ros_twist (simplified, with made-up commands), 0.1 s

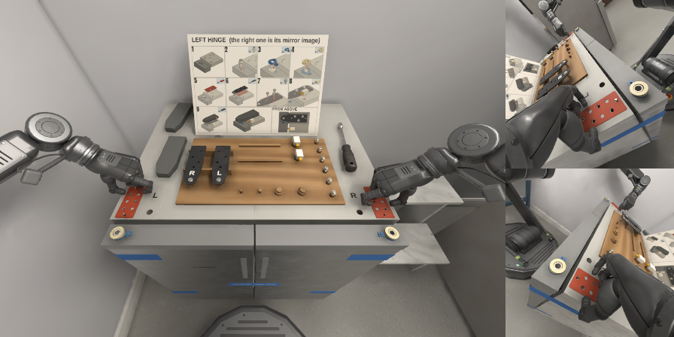R 403 -329 -2, -4 1 -100, -1 100 1, 30, tips 16 16 108, 16 78 108, 6 45 63, -10 42 56, -22 42 50. L 438 320 -2, -5 -3 -100, 1 100 -3, 30, tips 16 -16 108, 16 -78 108, 6 -45 63, -10 -43 56, -22 -42 51. Base. Head 0 43. Camera 128 0 466, 65 0 -76, 0 -100 0

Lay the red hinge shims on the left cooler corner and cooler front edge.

right_twist: {linear: {x: 0.003, y: 0.002, z: 0.032}, angular: {x: 0.00, y: 0.00, z: 0.00}}
right_gripper: {position: 0.033}
right_thumb: {thumb_x: 0.003, thumb_y: -0.013, thumb_z: 0.000}
right_index: {index_x: 0.000, index_y: 0.000, index_z: 0.000}
right_middle: {middle_x: 0.000, middle_y: 0.000, middle_z: 0.000}
right_ring: {ring_x: 0.000, ring_y: 0.000, ring_z: 0.000}
right_little: {little_x: 0.000, little_y: 0.000, little_z: 0.000}
left_twist: {linear: {x: -0.001, y: 0.004, z: 0.032}, angular: {x: 0.00, y: 0.00, z: 0.00}}
left_gripper: {position: 0.032}
left_thumb: {thumb_x: 0.000, thumb_y: 0.000, thumb_z: 0.000}
left_index: {index_x: 0.000, index_y: 0.000, index_z: 0.000}
left_middle: {middle_x: 0.000, middle_y: 0.000, middle_z: 0.000}
left_ring: {ring_x: 0.000, ring_y: 0.000, ring_z: 0.000}
left_little: {little_x: 0.000, little_y: 0.000, little_z: 0.000}
cmd_vel: {linear: {x: 0.000, y: 0.000}, angular: {z: 0.00}}
head: {pan: 0.00, tilt: 0.00}
